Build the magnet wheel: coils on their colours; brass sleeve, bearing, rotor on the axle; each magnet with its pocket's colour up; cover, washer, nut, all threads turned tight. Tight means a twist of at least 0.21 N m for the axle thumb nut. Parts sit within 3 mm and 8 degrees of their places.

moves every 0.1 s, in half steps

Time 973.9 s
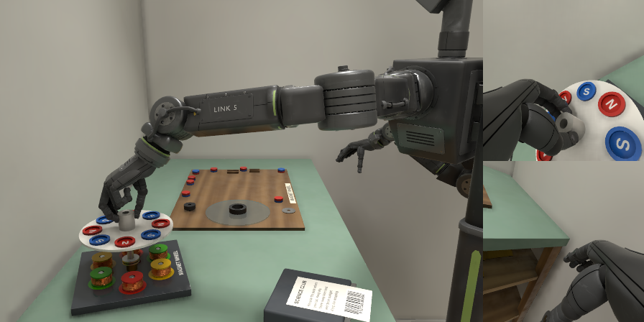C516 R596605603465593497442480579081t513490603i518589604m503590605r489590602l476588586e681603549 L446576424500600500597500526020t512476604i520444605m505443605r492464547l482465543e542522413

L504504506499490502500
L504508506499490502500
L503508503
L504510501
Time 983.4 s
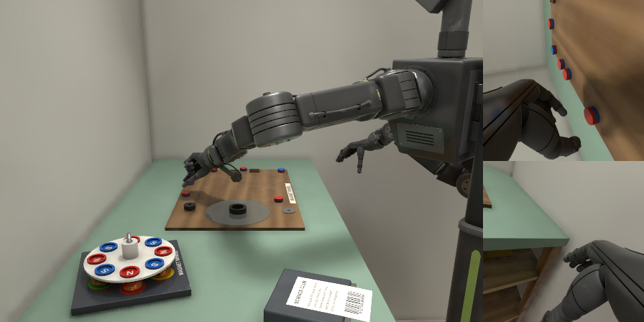C516 R596605603465593497442480579081t513490603i518589604m503590605r489590602l476588586e681603548 L459596528424565493509500400019t512483604i513438605m505463563r492466555l482468550e516535443

Le496508511
hold
L502500501
L502498501
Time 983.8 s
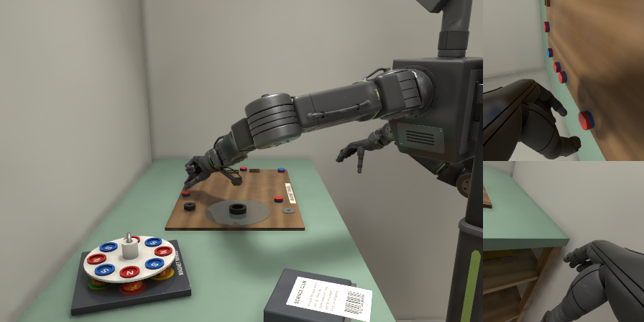C516 R596605603465593497442480579081t513490603i518589604m503590605r489590602l476588586e681603548 L459598529424564494508500400019t512483604i513438605m505463563r492466555l482468550e516536444

hold
L503500499
L502510501
L502522501
L502532501
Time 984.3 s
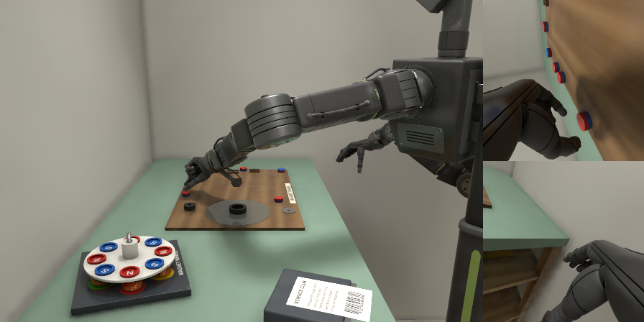C516 R596605603465593497442480579081t513490603i518589604m503590605r489590602l476588586e681603548 L459599529424564494508500400019t512483604i513438605m505463563r492466555l482468550e516537445

L503534499
L503524499
hold
hold
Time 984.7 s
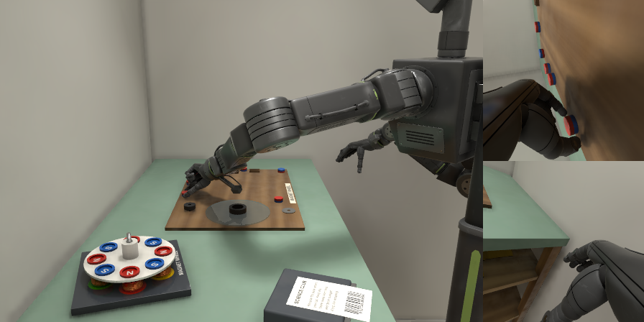C516 R596605603465593497442480579081t513490603i518589604m503590605r489590602l476588586e681603548 L459604529424564494508500400019t512483604i513438605m505463563r492466555l482468550e515538446

hold
hold
Lt500495500i500504500
hold
Li500504500
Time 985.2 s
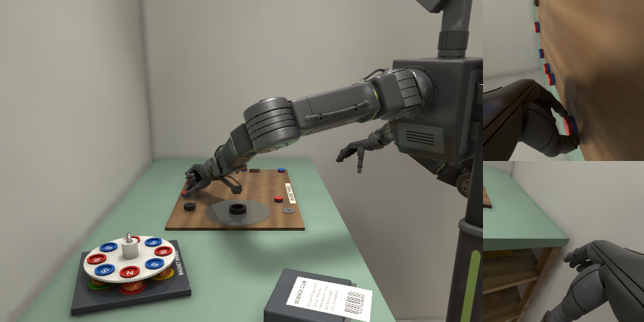C516 R596605603465593497442480579081t513490603i518589604m503590605r489590602l476588586e681603548 L459604529424564494508500400014t512479604i513441605m505463563r492466555l482468550e515538446

Lt500497500i500504500
Lt500497500i500504500
Li500504500
Lt501494499i501506499m500500499
Lt502481494i503519494m500500497r500500498l500499498
Lt504469486i505530486l501500498
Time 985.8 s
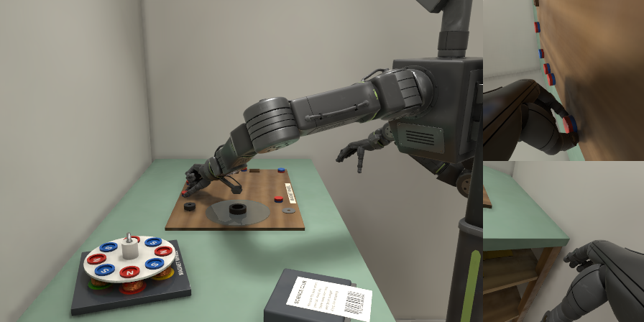C516 R596605603465593497442480579081t513490603i518589604m503590605r489590602l476588586e681603548 L459604529424564494508500400010t513476604i513444605m505463562r492466555l482467549e515538446

Lt504468485i505531484m500500497r500500498
L502490501501500498500t504468485i505532484m500500497r500500498l501500498
L502476501501500496500t504469486i505531485r500500498
L508462501500500489500t504471487i505529486m500500497r500500498l500500498
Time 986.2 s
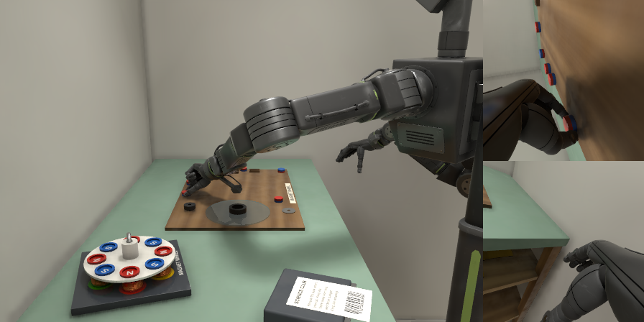C516 R596605603465593497442480579081t513490603i518589604m503590605r489590602l476588586e681603548 L459603529424565494508500400008t513475604i513445605m505463558r492466552l483467547e515538446

L517454505502500477500t503474490i504526489r500500498l500500498
L529458507502500467500t503478492i504522492m500500497r500500498
L538468513504502457500t502481493i503519493r500500498l500500498
L542478514504502452500t502484495i502517495m500500498r500500498l500499498
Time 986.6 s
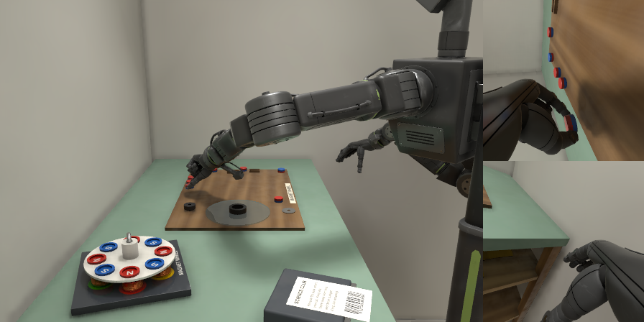C516 R596605603464593497442480579081t513490603i518589604m503590605r489590602l476588586e681603548 L463597530434575494508500400008t512475604i517444605m505463555r492466550l482467545e516535444

L544486515503502449500t503483495i499518494m500499498
L542490514503500449500t503482494r499499498
L540494513503500449500t503483495i502517494l500499499
L538494513505500448500t502485495i501515495
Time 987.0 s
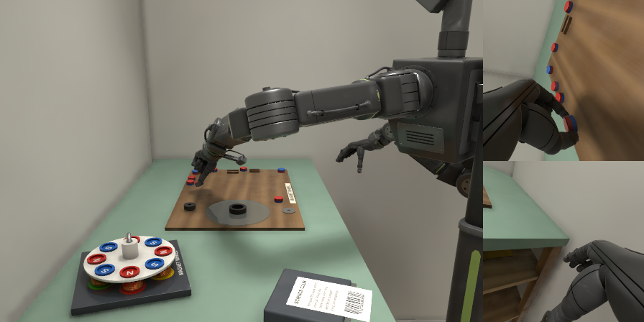C516 R596605603465593497442480579081t513490603i518589604m503590605r489590602l476588586e681603548 L469596532456590496508499400010t513476604i514444605m505462553r491465548l482466543e515533445

L535494514505502448500r500499499
L535494514505502448500
L535496514505502448500t502483495i502516495
L534496511503500449500t502482494i503517494r500499500
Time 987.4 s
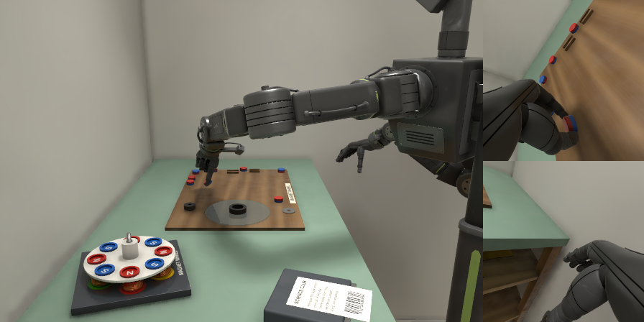C516 R596605603465593497442480579081t513490603i518589604m503590605r489590602l476588586e681603548 L475596534481598498507499400010t513476604i512445605m505462553r492465547l482465543e514533447

L534498511503500449500t502481494
L534496511503500449500
L534498511505500448500i503518494
L535498514505500448500e491504529
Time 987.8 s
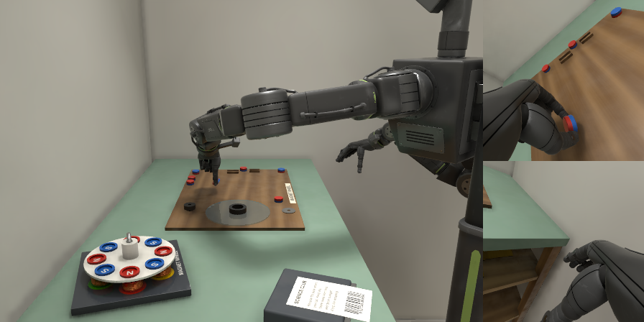C516 R596605603465593497442480579081t513490603i518589604m503590605r489590602l476588586e681603548 L481596536508600499506499400010t513476604i513445605m505462553r492464547l482465543e513534451

L535498514504500450500e489508534
L535498514504502450500
L538498513504502450500
L540500513504502450500
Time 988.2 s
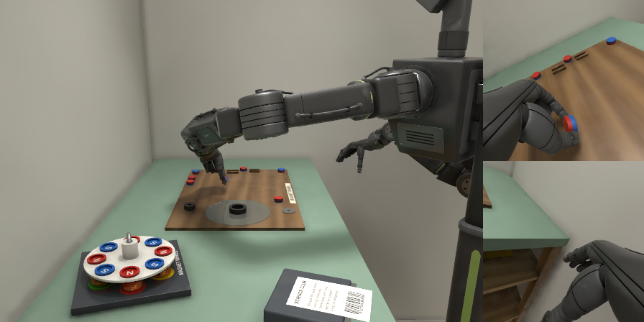C516 R596605603465593497442480579081t513490603i518589604m503590605r489590602l476588586e681603548 L487596538534594502506500400010t513476604i513445605m505462553r492464547l482465543e512535455

L544506513503500449500
L544514515504500452500
L538526513502500458500
L529532509502500467500
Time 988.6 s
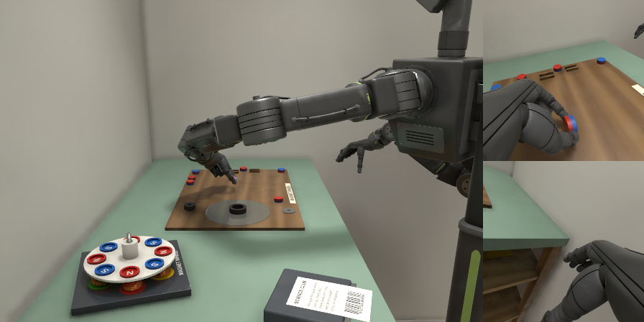C516 R596605603465593497442480579081t513490603i518589604m503590605r489590602l476588586e681603548 L493598540557582503506500400010t513476604i513445605m505462553r492464547l482465543e511539460

L517532505
L510524502
hold
L504506500
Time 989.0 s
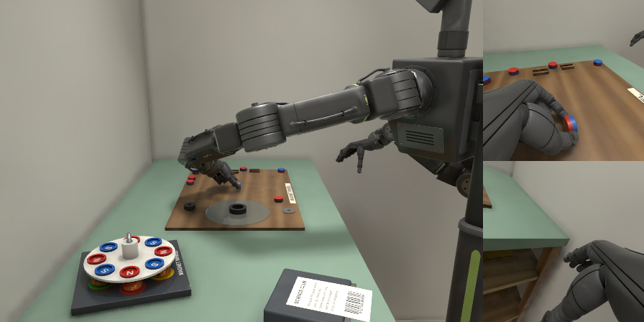C516 R596605603465593497442480579081t513490603i518589604m503590605r489590602l476588586e681603548 L496602541564576504506500400010t513476604i513445605m505462553r492464547l482465543e511543463

hold
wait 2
Lt500491498i501509498
Lt499500500i500501500
Lt500501500i500499500
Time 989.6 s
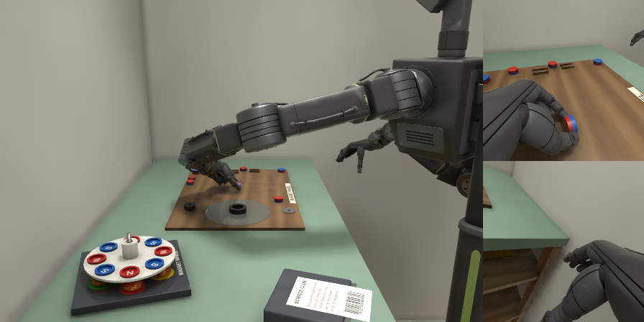C516 R596605603465593497442480579081t513490603i518589604m503590605r489590602l476588586e681603548 L496602541564577504506500400011t513477604i513444605m505462553r492464547l482465543e511543463

Lt500501500i500498500
Lt500502500i500498500
Lt500502500i500498500
Lt500506500i500495500m500501503r500502502l500500502
